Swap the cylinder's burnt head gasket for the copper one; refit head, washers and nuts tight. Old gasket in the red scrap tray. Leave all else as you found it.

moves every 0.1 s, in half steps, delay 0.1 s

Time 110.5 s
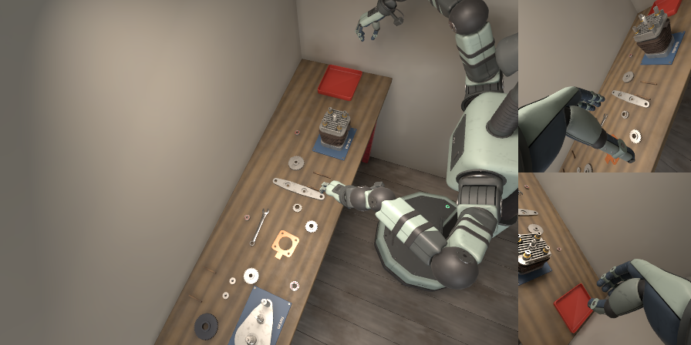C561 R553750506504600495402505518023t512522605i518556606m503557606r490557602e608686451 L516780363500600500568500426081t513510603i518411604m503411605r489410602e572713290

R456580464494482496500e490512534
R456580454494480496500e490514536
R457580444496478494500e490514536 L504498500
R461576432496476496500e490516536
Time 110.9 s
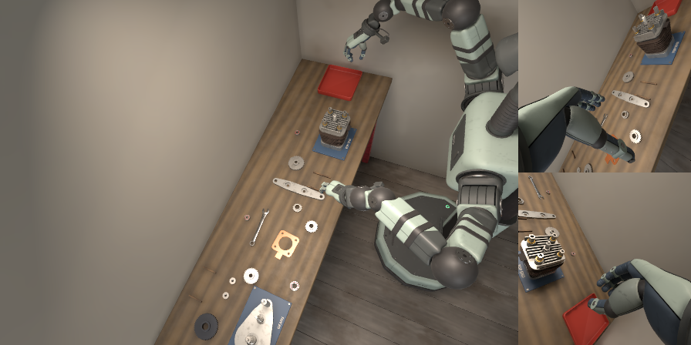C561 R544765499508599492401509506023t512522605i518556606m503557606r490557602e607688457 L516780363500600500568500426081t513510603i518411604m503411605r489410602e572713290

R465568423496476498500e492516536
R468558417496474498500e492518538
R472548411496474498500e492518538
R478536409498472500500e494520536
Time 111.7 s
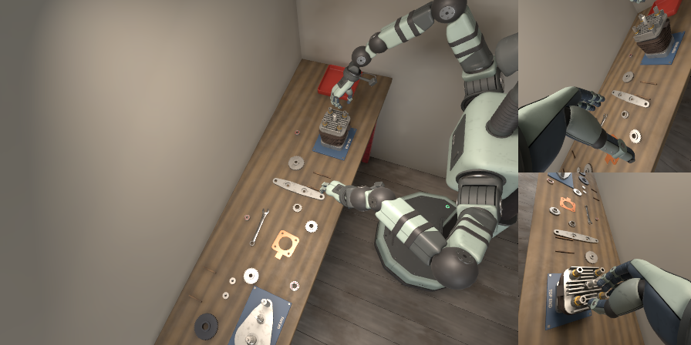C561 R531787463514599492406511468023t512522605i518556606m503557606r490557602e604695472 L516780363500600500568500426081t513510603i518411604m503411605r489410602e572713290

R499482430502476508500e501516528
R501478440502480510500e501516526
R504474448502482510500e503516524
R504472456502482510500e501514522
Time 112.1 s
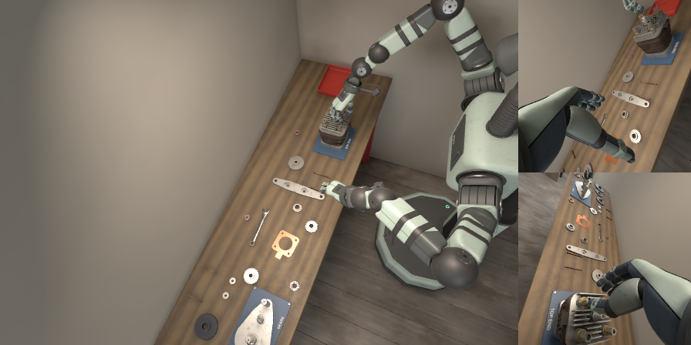C561 R529784448509600496413506452023t512522605i518556606m503557606r490557602e606698478 L516780363500600500568500426081t513510603i518411604m503411605r489410602e572713289

R505472466502484508500e501512518
R507474474502488508500e501510514
R507476480502490506500e503510512
R505480484502492506500e500508510
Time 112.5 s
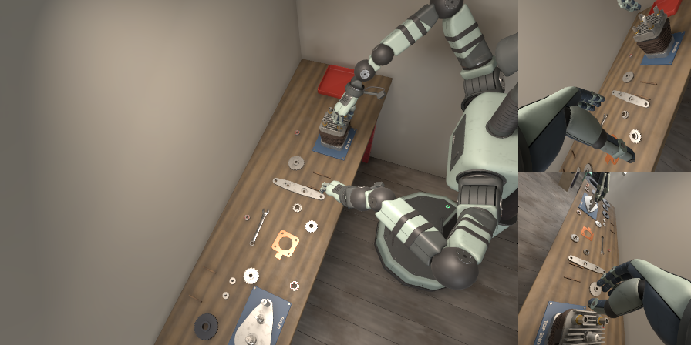C561 R530778440503600499418502442023t512522605i518556606m503557606r490557602e607700482 L516780363500600500568500426081t513510603i518411604m503411605r489410602e572713290

R504486490e498506506
R504492496500498502500
hold
hold
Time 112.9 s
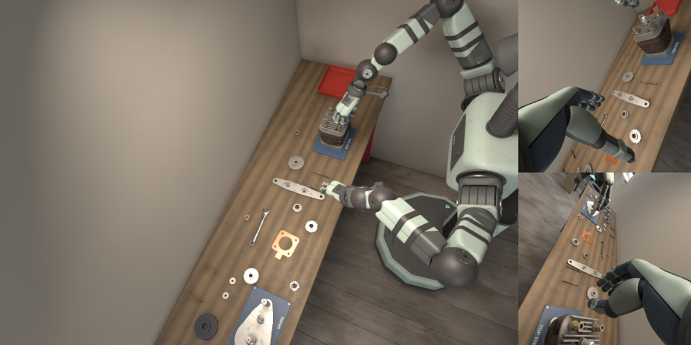C561 R530775437500600500421500439023t512522605i518556606m503557606r490557602e607701484 L516780363500600500568500426081t513510603i518411604m503411605r489410602e572713290

hold
B501502495
B504506483
B509511467
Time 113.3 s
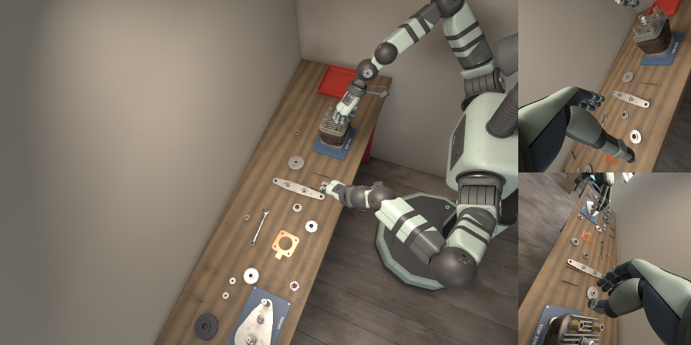C561 R530775438500600500420500440023t512522605i518556606m503557606r490557602e608701484 L516780364500600500567500426081t513510603i518411604m503411605r489410602e571713290

B514516452
B517520441
B519523434
B520523431
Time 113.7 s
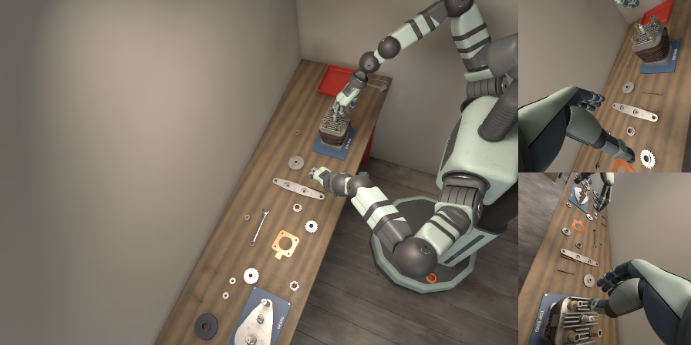C561 R531775450500600500412500453023t512522605i518556606m503557606r490557602e614701483 L506780379500600500555500416081t513510603i518411604m503411605r489410602e552713296

B519522433
R506498500 B516520440
B513517451
B510512464
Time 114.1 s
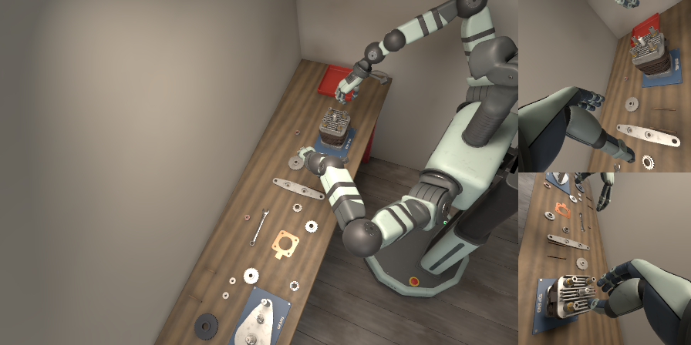C561 R535775463500600500404500471023t512522605i518556606m503557606r490557602e623701480 L496780398500600500538500407081t513510603i518411604m503411605r489410602e525713308

B506506481
hold
hold
hold
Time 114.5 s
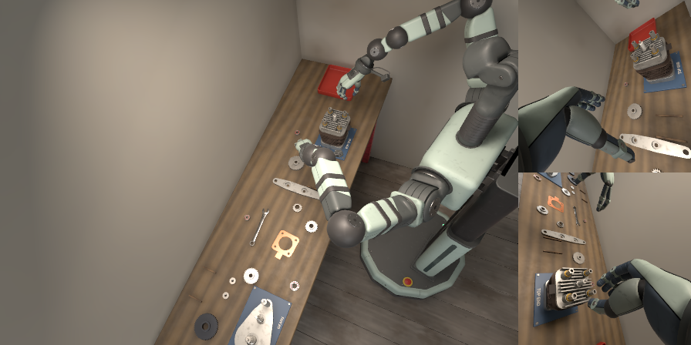C561 R537775467500600500403500475023t512522605i518556606m503557606r490557602e626701479 L495780404500600500533500406081t513510603i518411604m503411605r489410602e517713314

hold
hold
hold
hold
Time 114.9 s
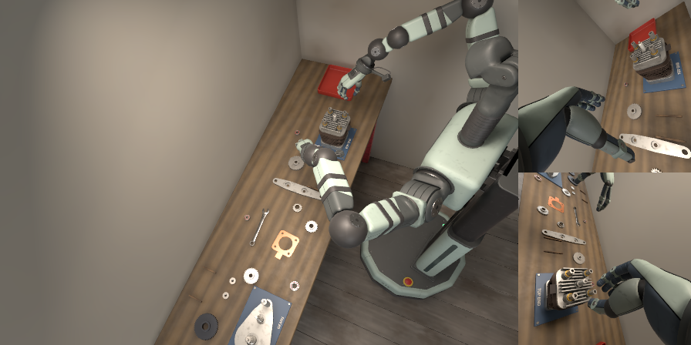C561 R537775467500600500403500475023t512522605i518556606m503557606r490557602e626701479 L495780404500600500533500406081t513510603i518411604m503411605r489410602e517713314

hold
hold
R500510498
R496526498
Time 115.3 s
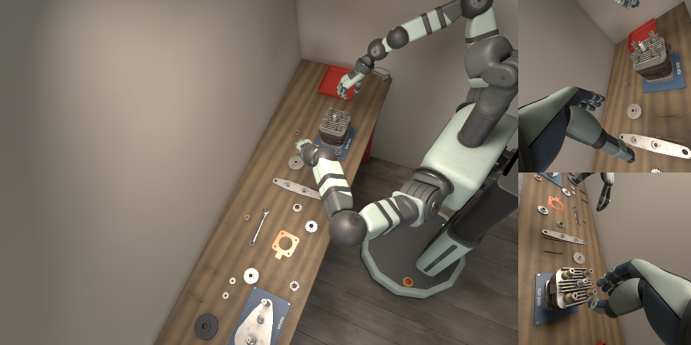C561 R537775466500600500403500475023t512522605i518556606m503557606r490557602e626701479 L495780404500600500533500406081t513510603i518411604m503411605r489410602e517713314

R490546498
R488558499500502500500
R490562498
R492560498
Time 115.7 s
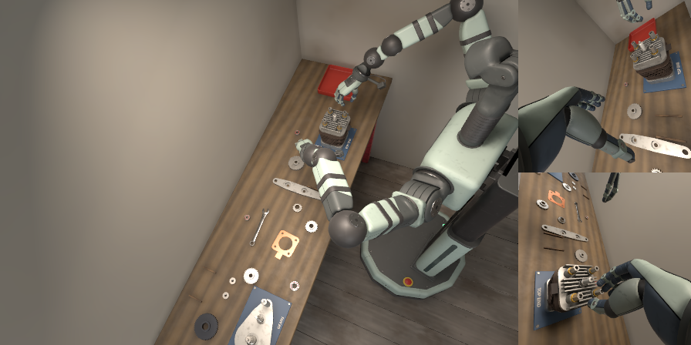C561 R534786466501600500403501476023t512522605i518556606m503557606r490557602e621705480 L495780404500600500533500406081t513510603i518411604m503411605r489410602e517713314

R496550498500500502500
R500540498
R504534498
R504530500
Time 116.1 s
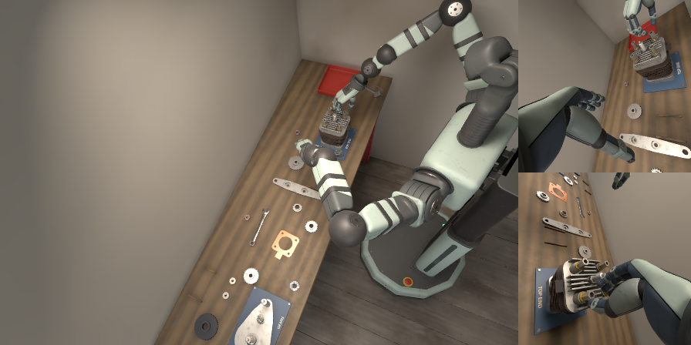C561 R533797466500600500403500476023t512522605i518556606m503557606r490557602e615710482 L495780404500600500533500406081t513510603i518411604m503411605r489410602e517713314

R502522500
R502512500
R502504500
hold
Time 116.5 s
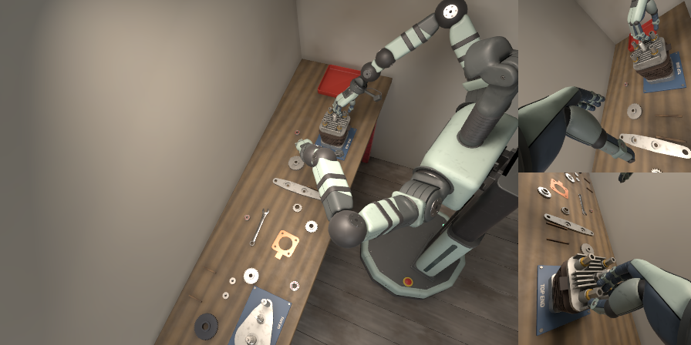C561 R533801466500600500403500476023t512522605i518556606m503557606r490557602e614712483 L495780404500600500533500406081t513510603i518411604m503411605r489410602e517713314

hold
R511500514t500502500i500499500m500499500r500498500
R519502523i500498500m500497500
R522502499
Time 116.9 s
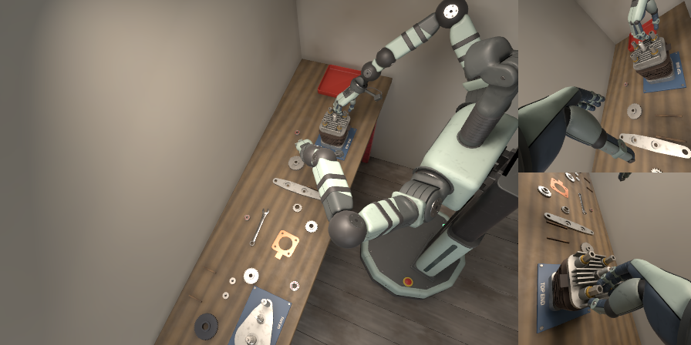C561 R534801468500600500403500477022t512522605i518557606m503557606r490556602e614713484 L495780404500600500533500406081t513510603i518411604m503411605r489410602e517713314

R522500463i500496499m500499499
R523500437i500493498
R519500431i500493498m501497499e485494489
R493500470i500499500
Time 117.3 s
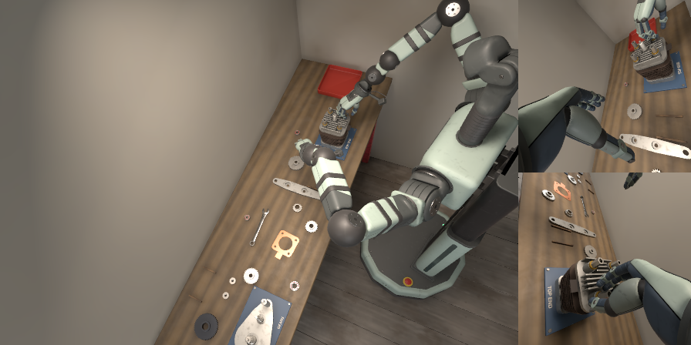C561 R536801461499600500403500477020t512523605i518554605m503557606r489559603e615711483 L495780404500600500533500406081t513510603i518411604m503411605r489410602e517713314

R463498520r501496499
R458498558
R477500571
R505502566m498505501
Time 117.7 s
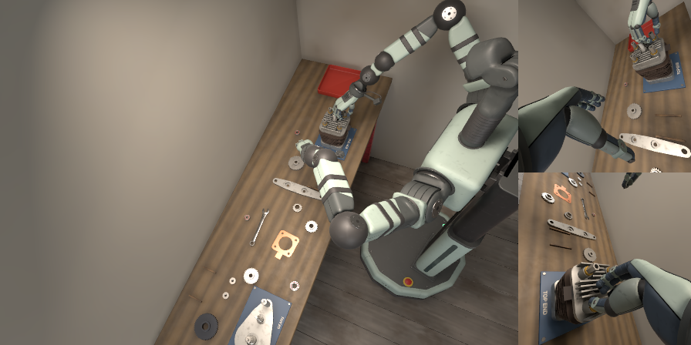C561 R531800467500600501403500476018t514522605i518554605m505551604r490555602e612713483 L496780403500600501533501406081t513510603i518411604m503411605r489410602e517713314

R527506525
R535500480
R532494447
R527496427
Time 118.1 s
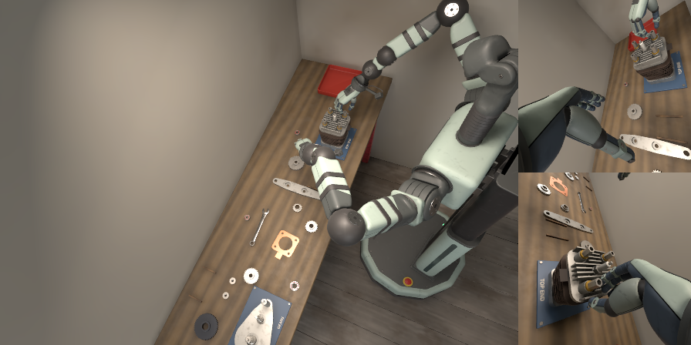C561 R535801469499600500403500477021t512523605i517559606m503555605r490555602e616713485 L495781405500600500533500406081t513510603i518411604m503411605r489410602e517713315

R519498429
R491500470m501494499
R463500522m500498500
R461500560
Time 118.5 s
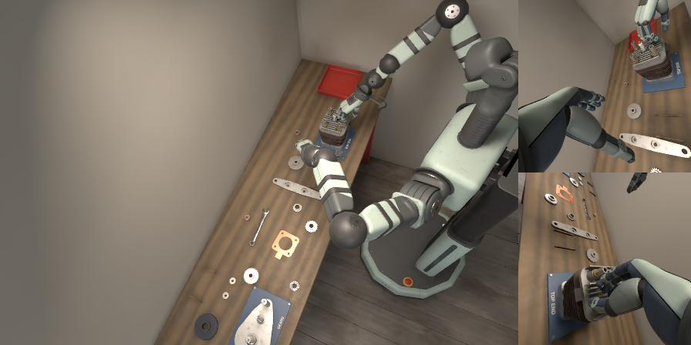C561 R533801460500600500403500477018t512523605i518554605m504554605r490555602e612711482 L495780403500600500533500406081t513510603i518411604m503411605r489410602e517713314

R477500571e503524518
R505500566m498505501
R529504523t499502499
R535498478
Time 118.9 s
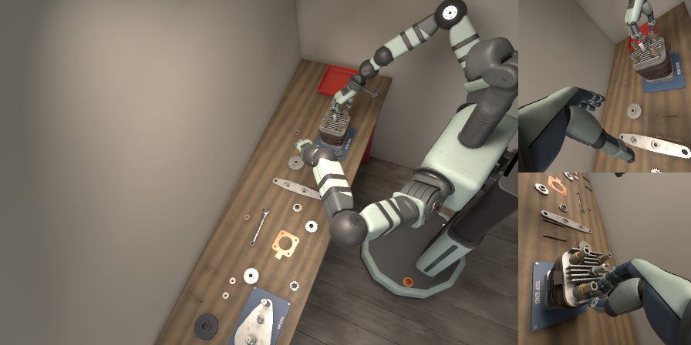C561 R532801470500600500403500476019t513523605i518554605m503554605r490555602e613714484 L495780404500600500533500406081t513510603i518411604m503411605r489410602e517713315

R530494447
R527496427
R519498431i500494499
R491502470m501494498
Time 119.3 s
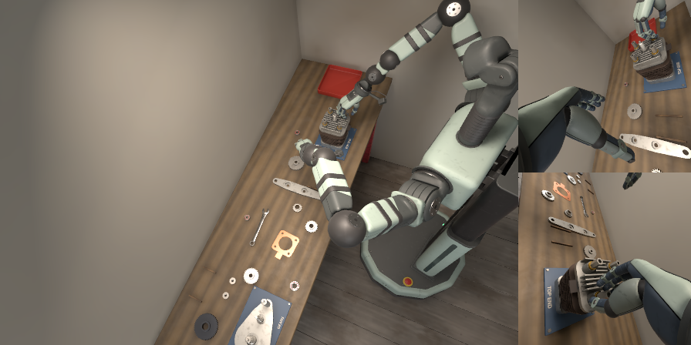C561 R537801459500600500403500476019t513524604i518555605m503556606r489558603e615710482 L495780404500600500533500406081t513510603i518411604m503411605r489410602e517713314

R463500522m501498500
R460500558
R477500571i500501500
R505502564m499505501
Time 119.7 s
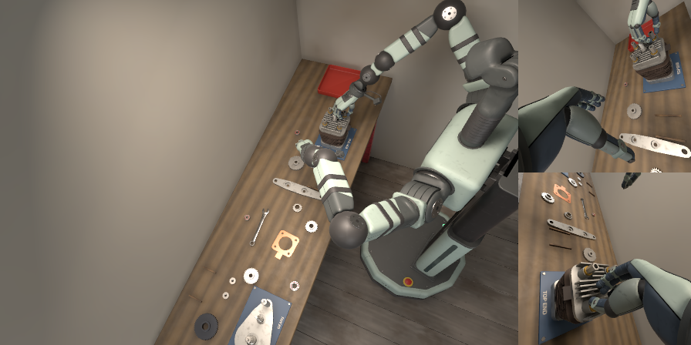C561 R531800464500600500403500475016t513524604i517554605m505549604r490555602e612712482 L495780403500600500533500406081t513510603i518411604m503411605r489410602e517713314

R529502523m499503500
R537498478m499501500
R530496447
R525496425i501497499
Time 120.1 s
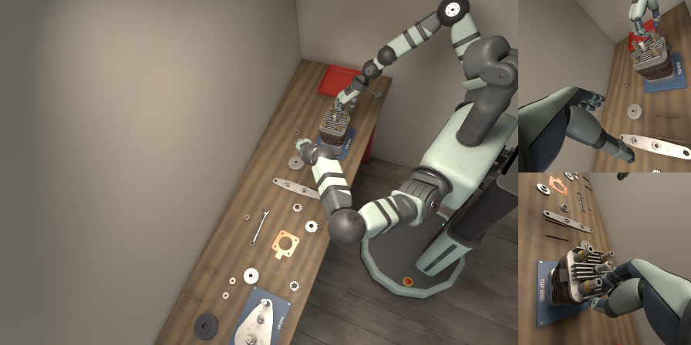C561 R535801468499600500403499477021t513524604i516560606m503555605r490555602e616712484 L495780405500600500533500406081t513510603i518411604m503411605r489410602e517713314

R519498431i501493499e486494491
R493500470i500498500m501494498
R463500522m500498499
R458500558
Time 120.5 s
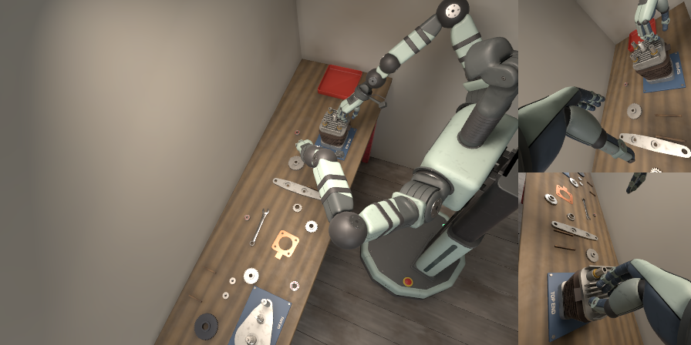C561 R535800459500600501403500476018t513524604i518554605m503554605r490555602e614711482 L495780403500600500533500406081t513510603i518411604m503411605r489410602e517713314

R477500571
R505502562m499507502
R529502521m500503501
R537498478t499501500
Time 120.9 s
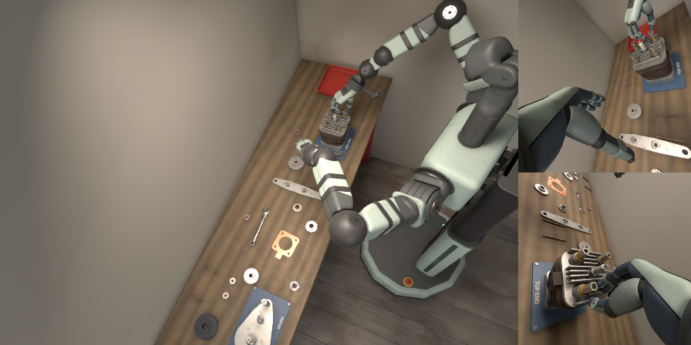C561 R533801470500600500403500476019t513523604i517554605m503555605r490555602e615713484 L495781404500600500533500406081t513510603i518411604m503411605r489410602e517713315

R532496449
R525498427
R519500431i501494498
R491500470i500498499m501494498
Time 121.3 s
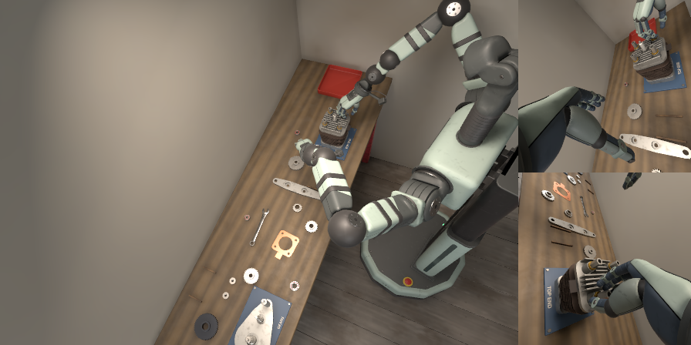C561 R536801461499600500403500477020t513524604i517555606m503557606r489559603e616711483 L495780404500600500533500406081t513510603i518411604m503411605r489410602e517713314

R463498522m500498500
R460500558i500501500
R477500567
R498502548m499506501
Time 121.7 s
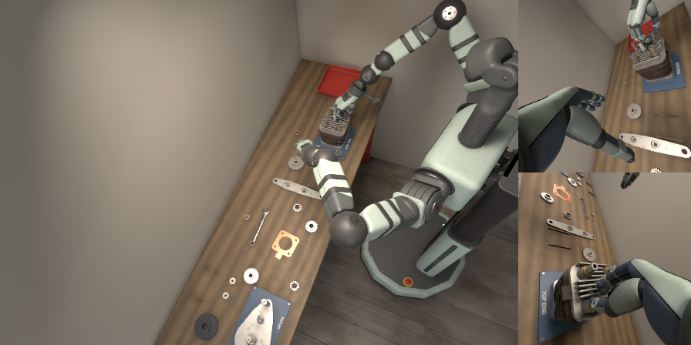C561 R531800465500600500403500476017t514523605i517554605m504550604r490555602e611712482 L495780403500600500533500406081t513510603i518411604m503411605r489410602e517713314

R516502499i500500501
R519498483m500501500e512500505
Re506504506
hold
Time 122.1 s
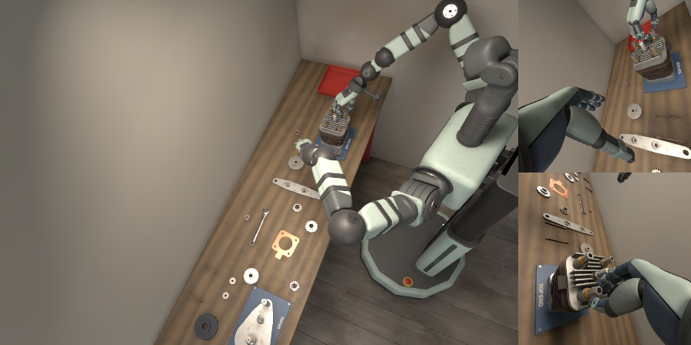C561 R533801467500600500403500477019t513524604i517555606m504555605r490555602e614712483 L495780404500600500533500406081t513510603i518411604m503411605r489410602e517713314

hold
hold
R502500500
R508500506
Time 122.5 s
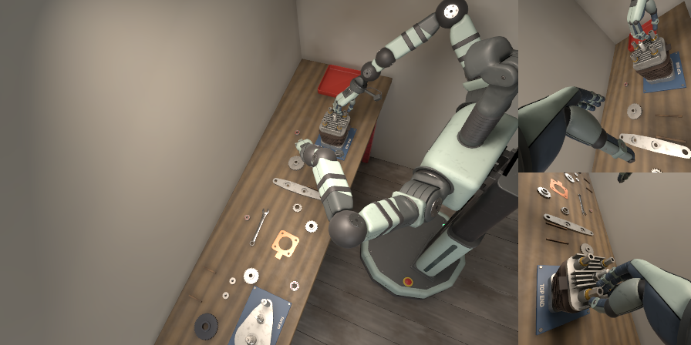C561 R533800467500600500403500476018t513524604i517555606m504555605r490555602e614713484 L495780404500600500533500406081t513510603i518411604m503411605r489410602e517713314

R515500519
R519498511
R521498479i500498499
R524500449i500495498
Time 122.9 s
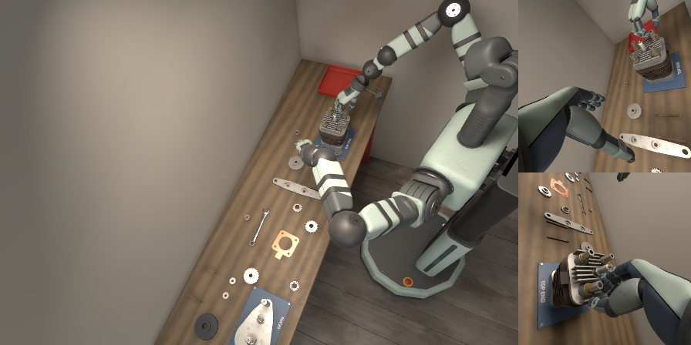C561 R535800468500600500403500477021t512524604i517560607m504555605r490555602e616713485 L495780404500600500533500406081t513510603i518411604m503411605r489410602e517713314

R523500431i500492498
R506500448i500497499m501494498
R476500495m500497499
R458498542i500501501m500499500
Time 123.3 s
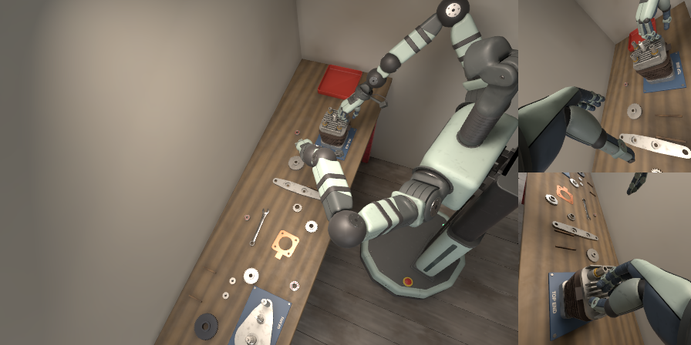C561 R534800459500600500403500477018t512524604i518553605m504555605r490555602e613711482 L495780403500600500533500406081t513510603i518411604m503411605r489410602e517713314

R467502570
R493500566
R520502539m499504501
R536500498
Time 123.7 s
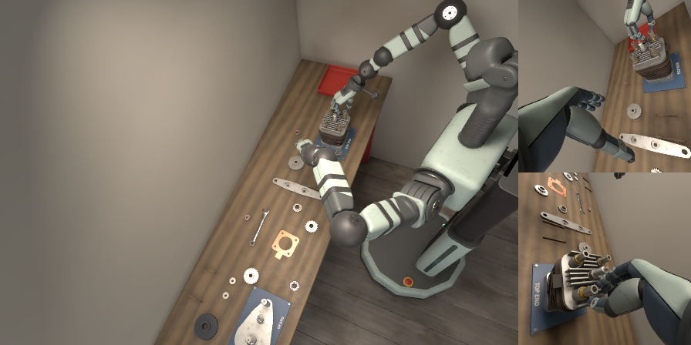C561 R531800470500600500403500476019t513523605i518555606m504554605r490555602e613713483 L495780404500600500533500406081t513510603i518411604m503411605r489410602e517713315

R534498460
R527496437
R525498421i501494498
R506500448m501494499
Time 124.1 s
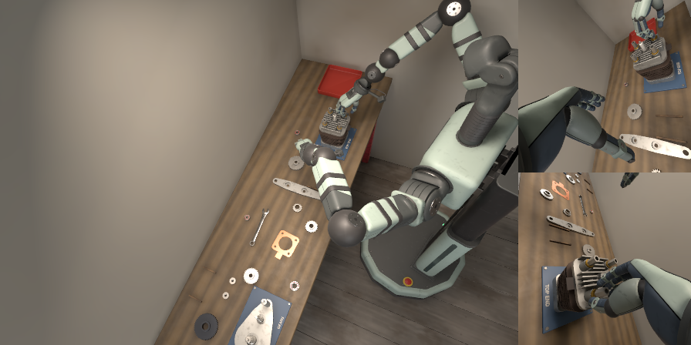C561 R536800463499600501403499477022t512524604i517556606m503560606r489557603e616711483 L495780404500600500533500406081t513510603i518411604m503411605r489410602e517713314

R476500495
R458498544e478524507
R467500570i500500501
R493502564
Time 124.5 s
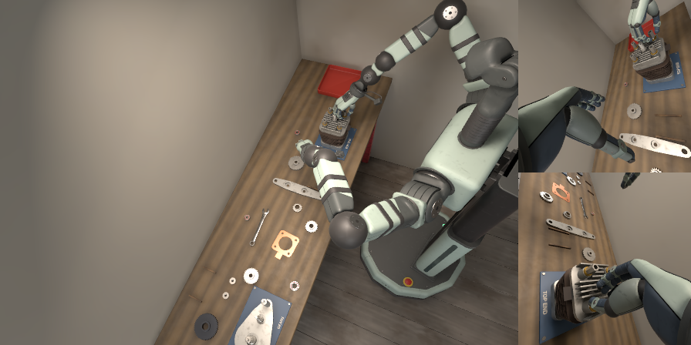C561 R532800463500600500403500476016t513524604i517554605m504550604r490555602e612711482 L495780403500600500533500406081t513510603i518411604m503411605r489410602e517713314

R522502537
R536498496m500501500
R534496460
R525498439
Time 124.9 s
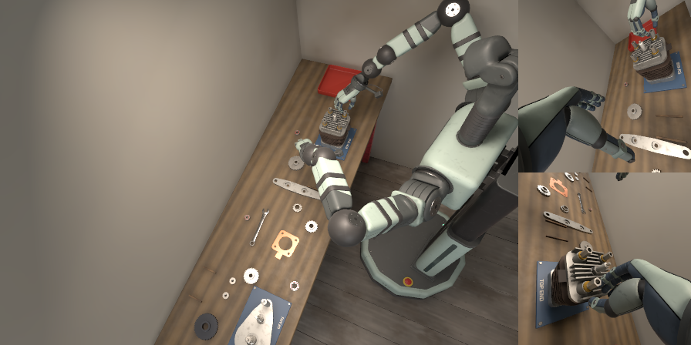C561 R535800467499600500403499477021t512524604i517560607m503554605r490555602e616712484 L495780404500600500533500406081t513510603i518411604m503411605r489410602e517713314

R523502429
R504502454i500498499
R474500501
R458500544
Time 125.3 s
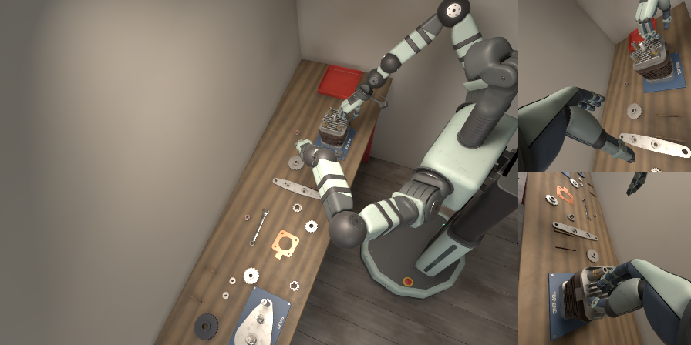C561 R534800459500600500403500477018t512524604i517554605m503555605r490555602e613710481 L495780403500600500533500406081t513510603i518411604m503411605r489410602e517713314

R467500570
R488500557
R511502514
R521500485
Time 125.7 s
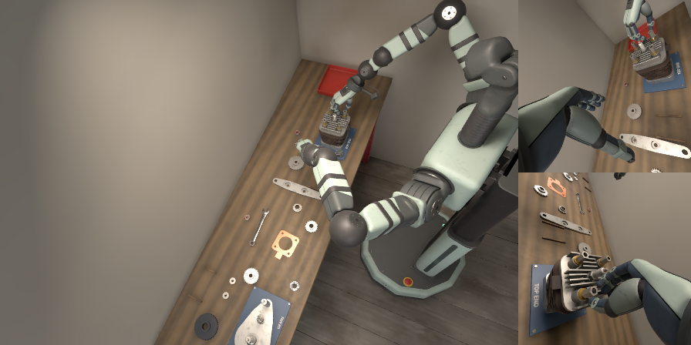C561 R531801468500600500403500476018t513524604i517554605m503554605r490555602e613712483 L495780404500600500533500406081t513510603i518411604m503411605r489410602e517713315

R517496485
hold
hold
hold
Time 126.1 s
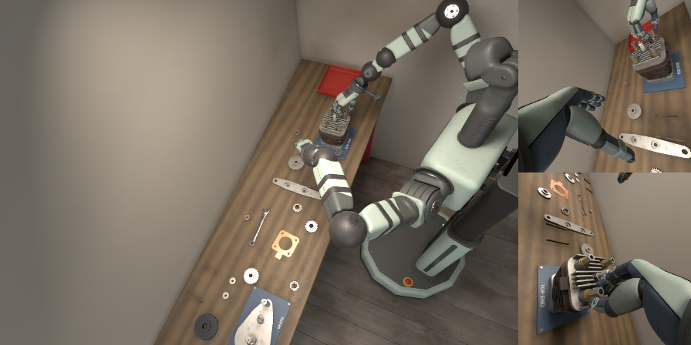C561 R533800466500600500403500476018t512524604i517554605m503554605r490555602e614712483 L495780403500600500533500406081t513510603i518411604m503411605r489410602e517713314

hold
hold
hold
hold
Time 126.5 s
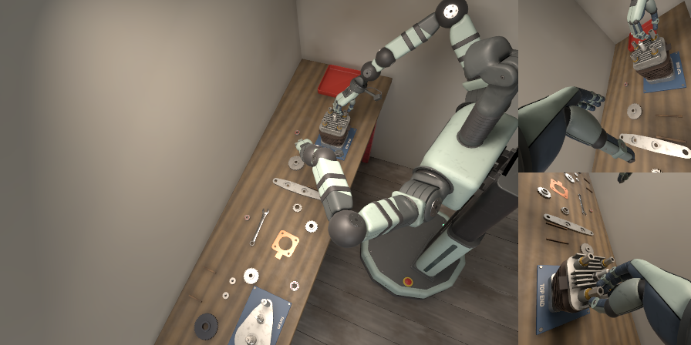C561 R533800467500600500403500476018t512524604i517554605m503554605r490555602e614712483 L495780404500600500533500406081t513510603i518411604m503411605r489410602e517713314

R502500500
hold
hold
R504500500500514500500t500501500i500499500m500498500r500498500
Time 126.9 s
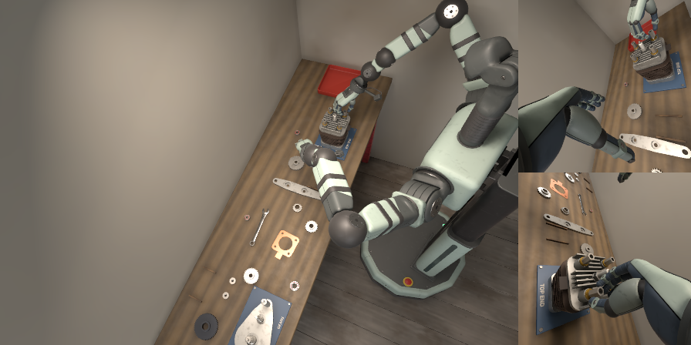C561 R533800467500600500403500476018t512524604i517554605m503554605r490555602e614712483 L495780404500600500533500406081t513510603i518411604m503411605r489410602e517713314

R504502500500526500500t500504500i500496500m500495500r500495500
R502500500500520502500t500505500m500495500
Ri500496500m500495500r500495500
Rt500504500i500501500m500495500r500495500
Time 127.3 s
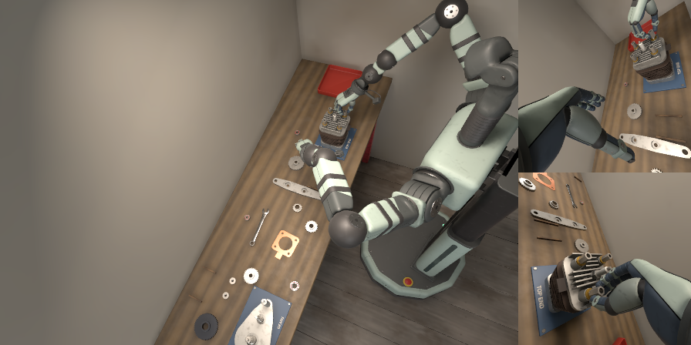C561 R533801467499600500401499489010t513528604i518551605m503549605r490550602e613711482 L495780404500600500533500406081t513510603i518411604m503411605r489410602e517713314

Rt500505500m500495500r500495500
R504496500t500499500m500495500r500495500
R504492500t500502499i500497499m500499499
R502486498t500507498i500494499m500499499e504500502
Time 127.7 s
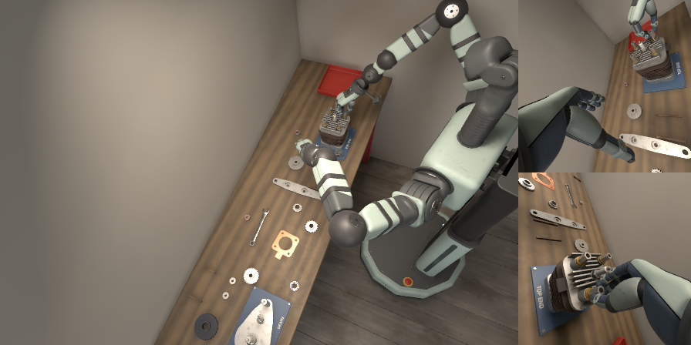C561 R533800467499600500401499489008t513529605i518553605m503545606r490544602e613711482 L495780404500600500533500406081t513510603i518411604m503411605r489410602e517713314

R502480498t501510497i500493499m500499499
R504476500t501507498i500495499m500499499
R508472504
R521472517i499494498m500498499
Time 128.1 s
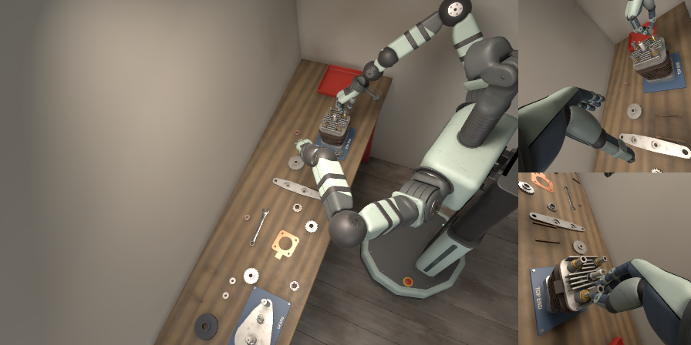C561 R533796467499600500401499489005t512531604i518552606m503545605r490543602e615709482 L495780404500600500533500406081t513510603i518411604m503411605r489410602e517713314

R539476532
R562490549500498498500
R573504557m500499500
R560530547500498500500
